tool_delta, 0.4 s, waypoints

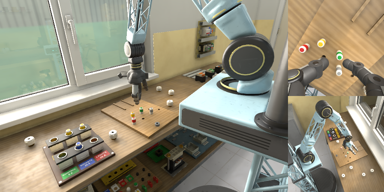R -56 423 897, 0 100 0, 18 0 98, 30, tips 0 -28 176, 30 124 157, 0 25 178, -30 122 159. Camera 544, -2 41 91, 100 5 0

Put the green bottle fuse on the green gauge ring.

R487513516500500500501t500500500i500500500m500500500r500504497
